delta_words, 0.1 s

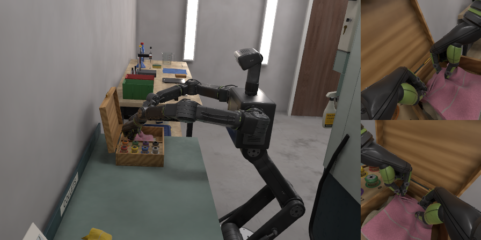R -204 734 1714, 8 93 -36, -97 0 -22, 0, tips 15 38 125, 23 50 125, 6 51 127, -10 43 56, -22 42 51. L -217 728 1630, 6 97 23, 92 4 -38, 0, tips 15 -42 123, 24 -49 125, 5 -43 123, -10 -42 56, -22 -42 51. Base. Camera 792, 2 35 94, 100 -7 0

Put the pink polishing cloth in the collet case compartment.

R right 0t501495498i501513501m500511498r500499505l501498506 L left 1 up 1 tipaway 0t500509500i501488500m501484502r500502505l501501504 B500500500
